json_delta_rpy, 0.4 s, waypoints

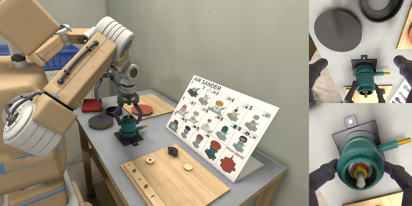R 390 -36 82, 0 0 -100, 93 -36 0, 60, tips 0 -38 146, 0 38 146. L 381 156 137, 0 -34 -94, 100 -1 0, 106, tips 0 61 146, 0 -61 147. Base. Camera 39 -721 524, 53 74 -41, 83 -56 5

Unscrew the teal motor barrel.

{"right": {"position": {"x": 0.8, "y": 0.3, "z": 0.6}, "rotation": {"roll": 0.2, "pitch": 0.1, "yaw": 2.7}, "grip": 0.57, "thumb": {"thumb_x": 0.0, "thumb_y": -7.2, "thumb_z": 0.1}, "index": {"index_x": 0.0, "index_y": 7.3, "index_z": 0.1}}, "left": {"position": {"x": 0.2, "y": 0.3, "z": -0.2}, "thumb": {"thumb_x": 0.0, "thumb_y": 0.6, "thumb_z": 0.0}, "index": {"index_x": 0.0, "index_y": -0.4, "index_z": 0.0}}, "base": {"forward": 0.2, "left": 0.1, "turn_left": 0.0}}
